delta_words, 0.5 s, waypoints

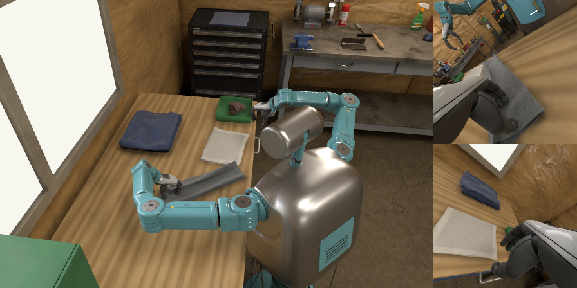R 215 965 1337, -7 100 6, -70 -9 71, 39, tips 15 20 124, 21 74 125, 4 74 125. L -198 1134 1003, 0 100 0, -86 0 -50, 40, tips 15 -20 124, 21 -74 125, 4 -74 125. Base. Camera 1979, 0 64 77, 100 -1 0

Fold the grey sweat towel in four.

R close 1t500500500i500500500m500500500 L down 9 open 1t500500500i500500500m500501500
